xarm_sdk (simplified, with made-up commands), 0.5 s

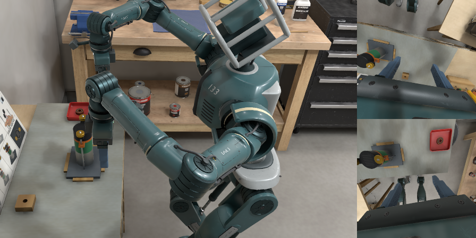R 471 -99 251, 0 0 -100, 15 -99 0, 80. L 438 262 261, 1 0 -100, -1 100 0, 80. Base. Camera 356 1043 988, -11 -78 -61, -99 8 7
right.set_servo_cartesian([471.5, -99.5, 251.4, 179.7, 0.0, 8.8])
right.set_gripper_position(616)
left.set_servo_cartesian([438.2, 262.4, 261.4, -179.7, 0.3, -179.5])
left.set_gripper_position(620)
base.move(0.0, 0.0, 0.0)

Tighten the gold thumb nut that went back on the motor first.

right.set_servo_cartesian([441.1, -157.2, 262.0, 180.1, 0.4, 46.9])
left.set_servo_cartesian([438.1, 262.5, 261.4, -179.8, 0.4, -179.5])
base.move(-0.2, 0.1, 0.0)
